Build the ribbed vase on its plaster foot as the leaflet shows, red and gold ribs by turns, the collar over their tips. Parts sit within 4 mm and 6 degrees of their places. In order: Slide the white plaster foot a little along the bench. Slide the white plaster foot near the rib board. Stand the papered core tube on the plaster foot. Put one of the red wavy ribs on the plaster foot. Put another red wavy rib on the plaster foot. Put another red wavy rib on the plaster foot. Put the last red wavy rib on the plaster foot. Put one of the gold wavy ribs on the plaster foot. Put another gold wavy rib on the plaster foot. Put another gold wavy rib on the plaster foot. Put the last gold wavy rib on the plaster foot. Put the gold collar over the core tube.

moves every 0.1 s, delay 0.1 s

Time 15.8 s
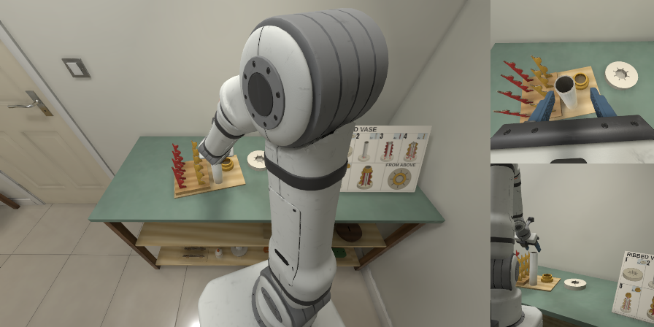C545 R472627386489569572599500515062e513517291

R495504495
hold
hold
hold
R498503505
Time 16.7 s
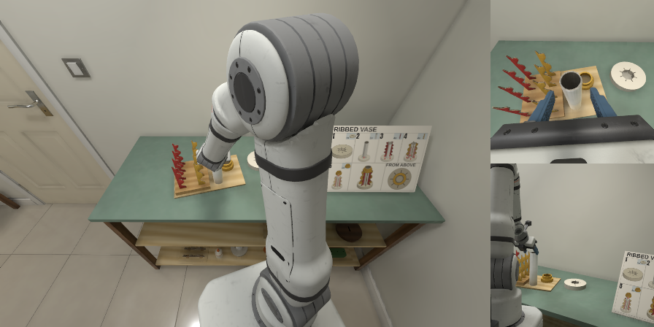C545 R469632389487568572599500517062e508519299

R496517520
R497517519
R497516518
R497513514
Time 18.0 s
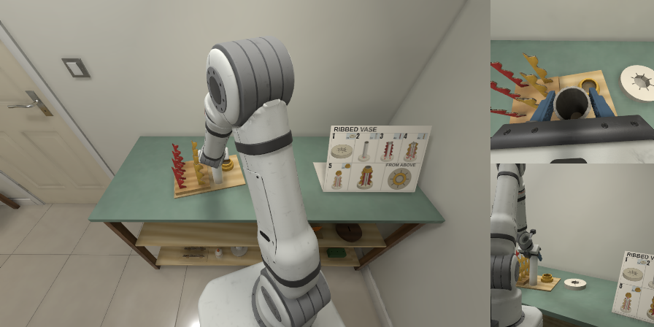C545 R467643401487568572599500517058e501526312

hold
R500500500500500500496
hold
R500500500500500500496
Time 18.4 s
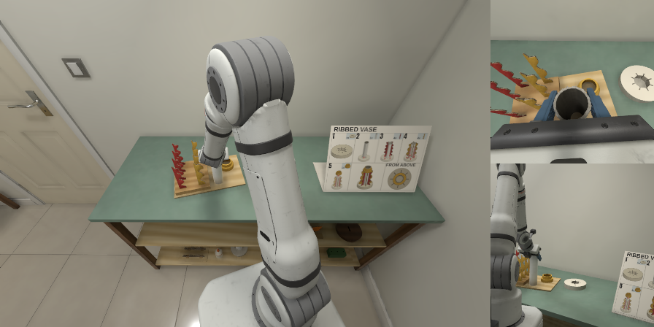C545 R467643401487568572599500517050e501526313

hold
R500499500500500500496
hold
R500500500500500500496
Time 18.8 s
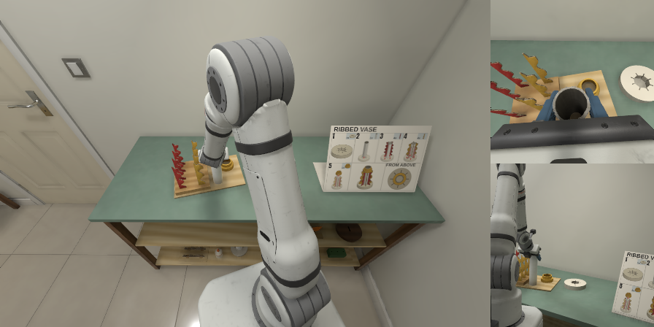C545 R467643401487568572599500517045e502526312

hold
hold
R500492499500500500506
R501483499
R504476500500501500500
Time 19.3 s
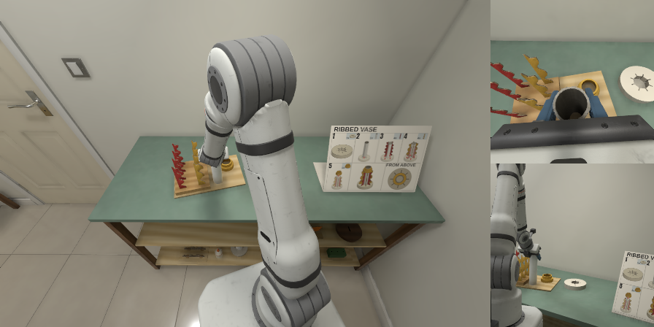C545 R467640401487568572599500517044e503524310

R510475503500503500500
R521483507499507500500
R534492512499511500500
R546498519500516500500
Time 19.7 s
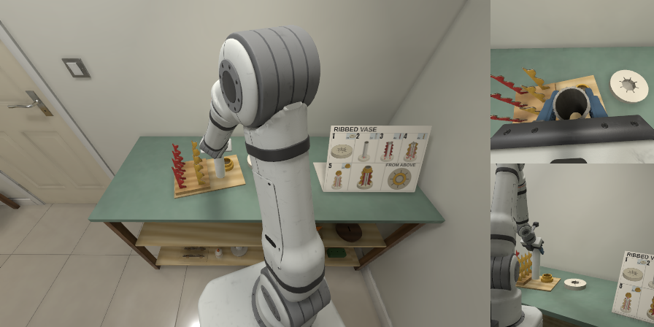C545 R475633404494568573600501508044e508522306

R554500526500519499500
R554500532500520499500
R548500535500520500500
R539501532500517500500
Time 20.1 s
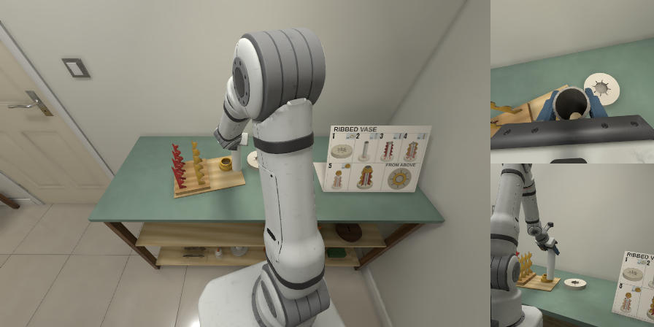C545 R496633416514569572598500481044e510524313

R531500526500514499500
R521499518501510499500
R512499511501506500500
R506499506
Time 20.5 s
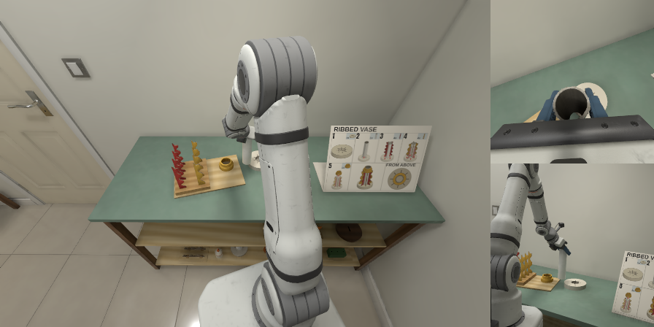C545 R506633425525568569594500466044e511527319

hold
hold
hold
hold
R505501504498500500500
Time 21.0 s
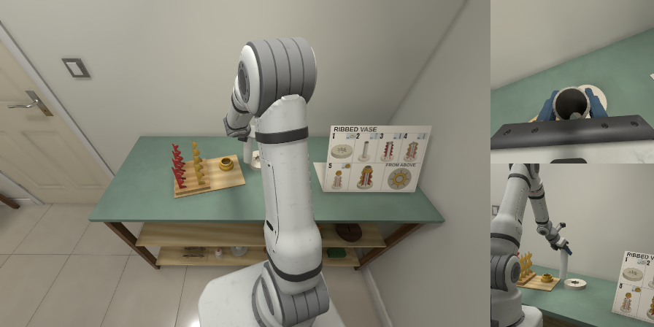C545 R507633425525568569594500466044e511527320

R511503509496500501500
R520505516493500503500
R526505520491500504500
R527505522491500504500
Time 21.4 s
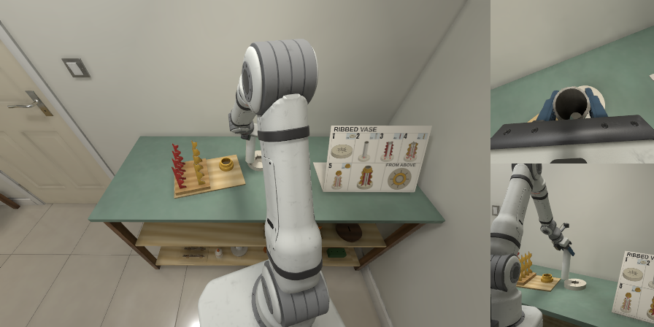C545 R512635430523574564594500466044e515529324

R526506521491500503500
R522508518493500502500
R517509516494500502500
R510510511
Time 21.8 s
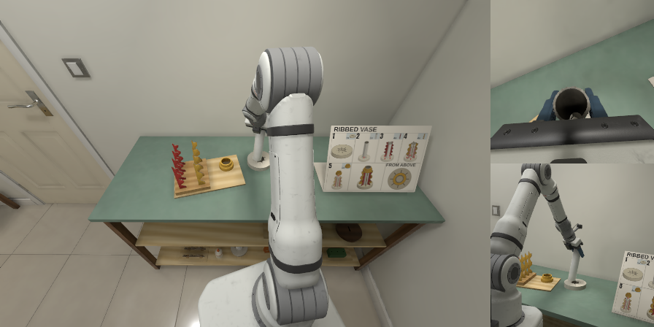C545 R522638438520581555594500466044e519534332

R505509508
R503506506
R503502505
R502500502502500499500
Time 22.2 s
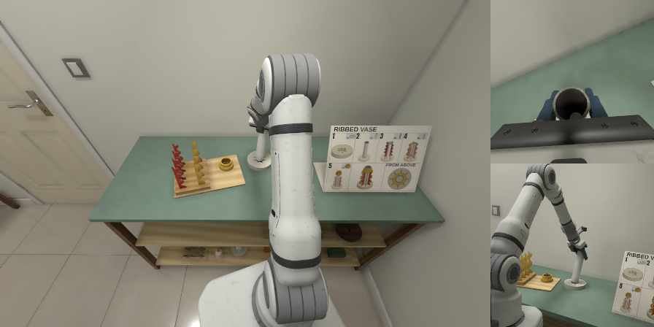C545 R525641442519583553594500465044e520537335

R500499498504500498500
R498499493506500497500
R497500491507500497500
R496501490508500497500
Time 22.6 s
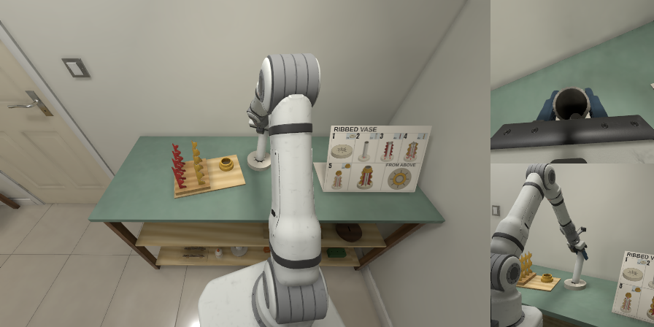C545 R525641440522579558594500465044e519535333

R496501490507500497500
R497502490506500498500
R497501492505500498500
R498501496503500499500
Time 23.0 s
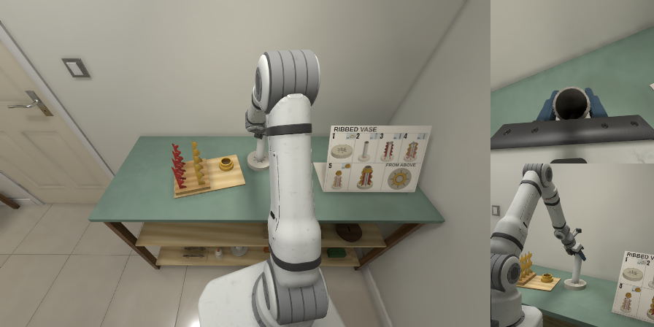C545 R523642437524572565594500466044e517534331

R499500499
hold
hold
R500501497502500499500
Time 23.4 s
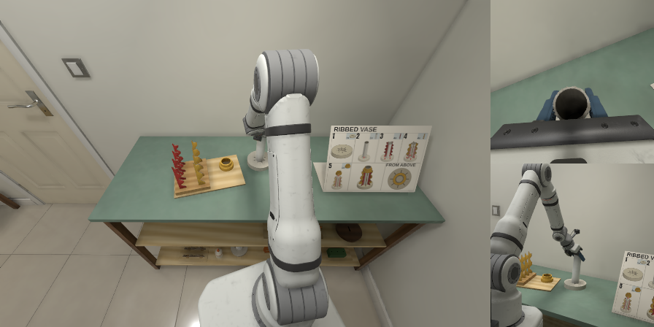C545 R523642436525570567594500466044e517534331

R499503495503500499500
R498506496
R499508499501500500500
hold
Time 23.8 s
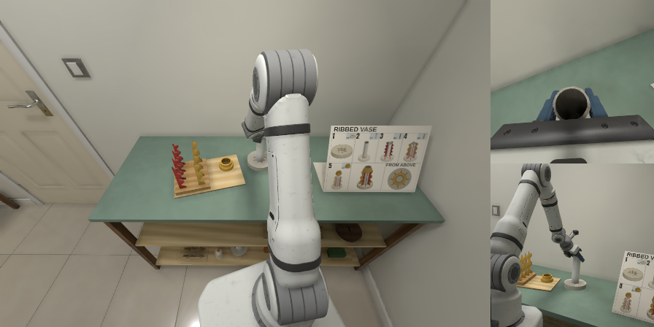C545 R522643435525568569594500465044e516534332

hold
hold
R500501499500500500518
hold
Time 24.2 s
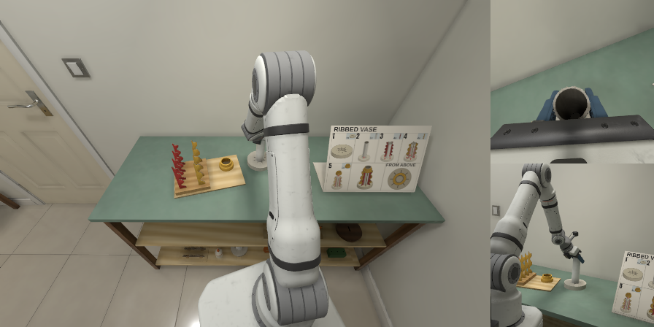C545 R522644435525568569594500466044e516534332

hold
R500501500
hold
hold
